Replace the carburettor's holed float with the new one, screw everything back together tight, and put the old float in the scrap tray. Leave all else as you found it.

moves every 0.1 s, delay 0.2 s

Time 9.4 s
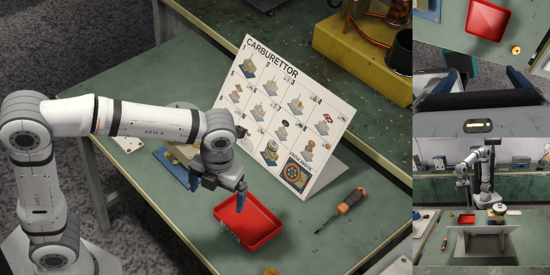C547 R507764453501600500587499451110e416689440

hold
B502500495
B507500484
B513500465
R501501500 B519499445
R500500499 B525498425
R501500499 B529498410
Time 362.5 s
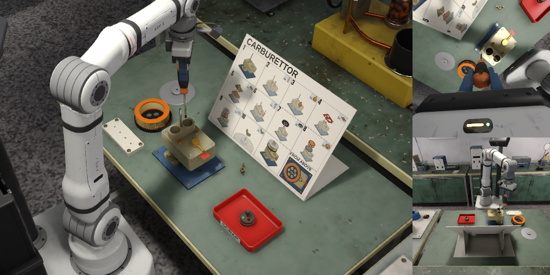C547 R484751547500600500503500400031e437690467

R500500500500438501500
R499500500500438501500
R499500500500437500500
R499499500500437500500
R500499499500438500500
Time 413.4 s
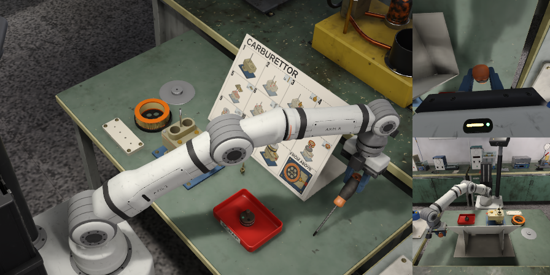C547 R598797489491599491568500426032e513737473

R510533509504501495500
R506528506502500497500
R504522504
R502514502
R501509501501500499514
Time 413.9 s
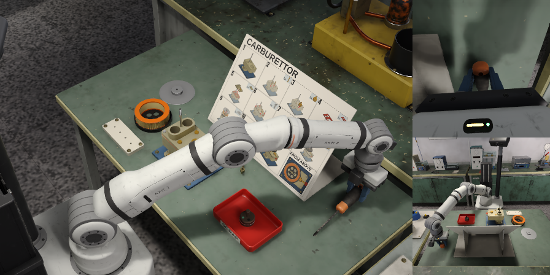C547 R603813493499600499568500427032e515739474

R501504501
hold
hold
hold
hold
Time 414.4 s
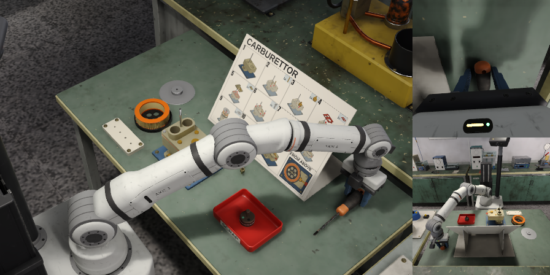C547 R604817494500600499568500427046e515741474

hold
R500493500
R500486500
R500480500
R500477498500500500490
R499468491
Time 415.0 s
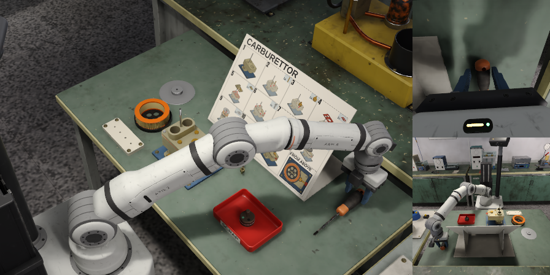C547 R604813494500600500568500427046e515739474

R498456484
R493448482500501500500
R486447486
R476450494
R467454501
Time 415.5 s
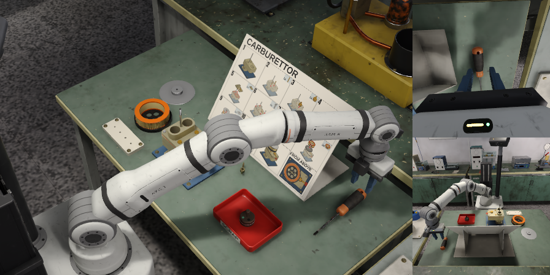C547 R602794488500600500567500426036e512734471

R460462509500501500500
R455469516
R451478521
R450484524
R450490527500501501500
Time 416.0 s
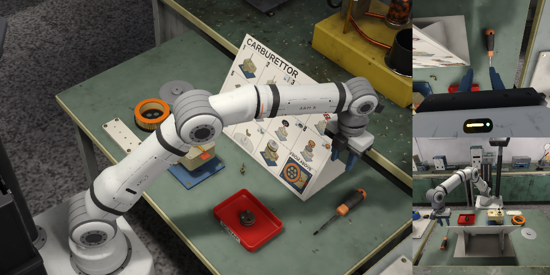C547 R584774491501600500567499425036e495715470

R450493529
R450497530
R451499531
R451502531
R452503532500501500500
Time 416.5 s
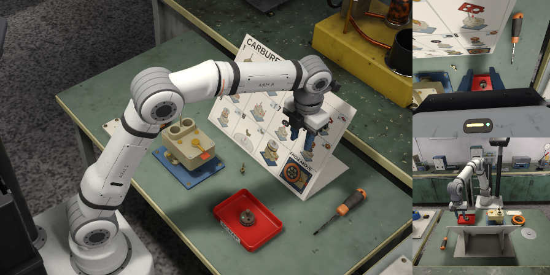C547 R559770505500600500566500425036e474701471

R452504532
R453506533
R453508532
R453508532
R453509533500501501500
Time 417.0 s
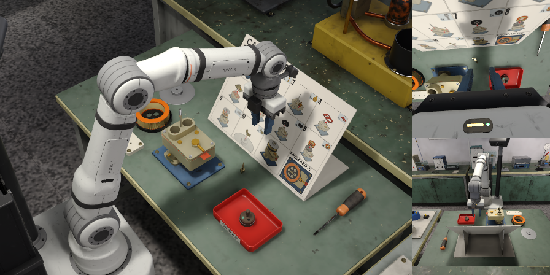C547 R534773521501600500565499424036e458694472

R454510533
R455512533
R455512533
R454513534501501500500
R455514534
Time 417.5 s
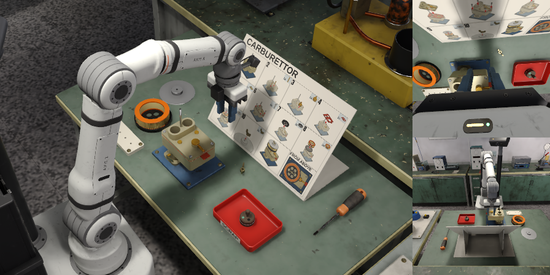C547 R511778537500600499564499423036e449692474

R455514533
R456515533
R456516534
R456517534
R457517534500501500500
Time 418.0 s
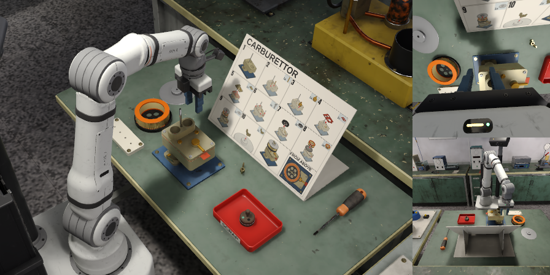C547 R488785553501600500564500423036e444692478

R457519534
R458520534
R458522533
R460524532
R462526531501501501500
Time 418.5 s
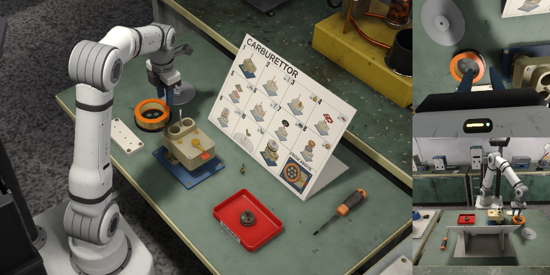C547 R466795570501600499563499422036e441695489

R468525526
R475522520
R485513511
hold
hold
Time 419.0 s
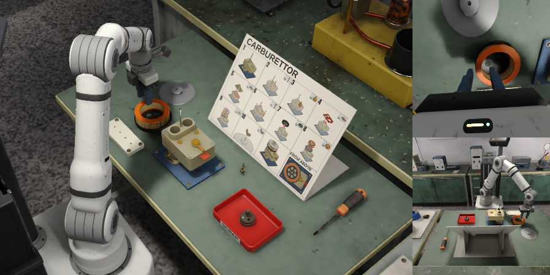C547 R449807582500600500562500422036e437701502

R501499500
hold
R500503500
R499510500
R499516500
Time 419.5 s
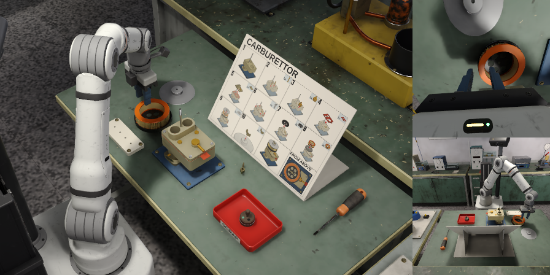C547 R449807583500600500562500422036e437701503

R500518501
R500517500
R499516500
R499512500
R500506500
